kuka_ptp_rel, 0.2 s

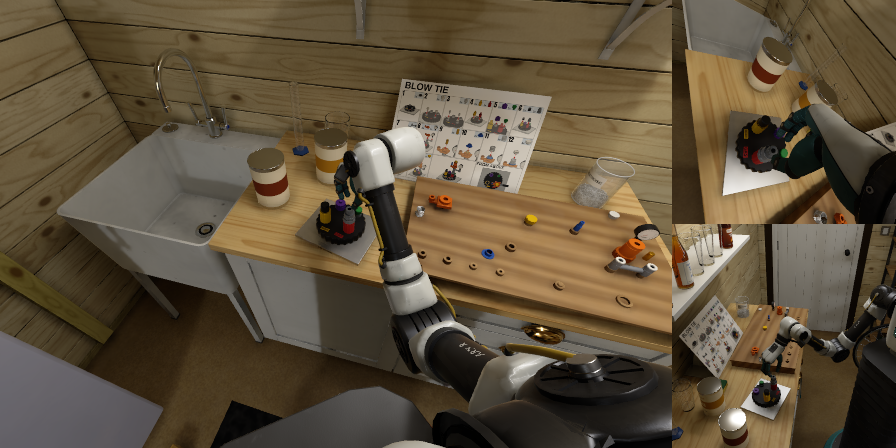R joints 27 9 108 17 -97 -3, 536 -247 1059, 2 4 -100, 98 18 3, 28, tips 15 25 124, 24 68 125, 6 68 125, -10 40 66, -21 39 59. Torso joints 447. Base. Head -21 48. Camera 66 -32 1548, 62 -24 -75, -36 -93 0

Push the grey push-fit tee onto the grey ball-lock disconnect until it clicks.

PTP_REL {A1 0.07, A2 -0.03, A3 0.15, A4 -0.02, A5 -0.22, A6 0.05}
GRIP(18.3)
SET_thumb({thumb_x 0.4, thumb_y 6.6, thumb_z -1.0})
SET_index({index_x -0.5, index_y -2.3, index_z -0.5})
SET_middle({middle_x 0.1, middle_y -3.1, middle_z -0.4})
